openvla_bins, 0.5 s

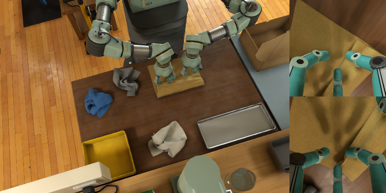R 98 -95 1263, 8 41 91, 27 87 -42, 36, tips 0 -26 147, 22 13 147, -23 13 147. L 235 -140 1280, 7 42 91, 97 19 -16, 36, tips 0 26 147, 22 -13 147, -23 -13 147. Base. Camera 1953, -7 -41 -91

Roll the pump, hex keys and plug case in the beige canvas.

129 132 137 128 128 128 65 128 128 128 128 128 128 128 128 128 129 133 137 128 128 128 64 128 128 128 128 128 128 128 128 128 128 128 128
